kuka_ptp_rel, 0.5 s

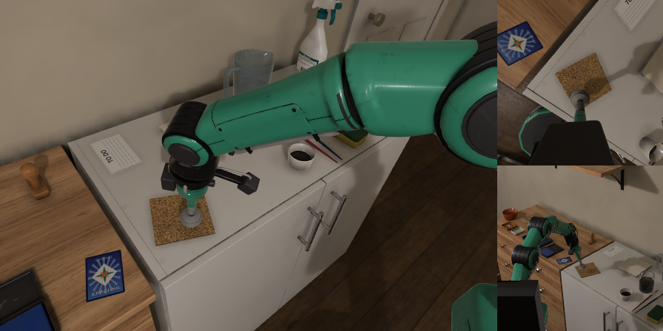R joints 19 37 16 74 -15 46 -10, 574 -233 892, 9 -23 -97, -1 -97 23, 40. Torso joints 676. Camera 474 158 1431, 0 -72 -70, -99 -9 9

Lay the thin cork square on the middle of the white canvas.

PTP_REL {A1 0.32, A2 3.88, A3 1.00, A4 -1.90, A5 -0.74, A6 -2.95, A7 0.77}
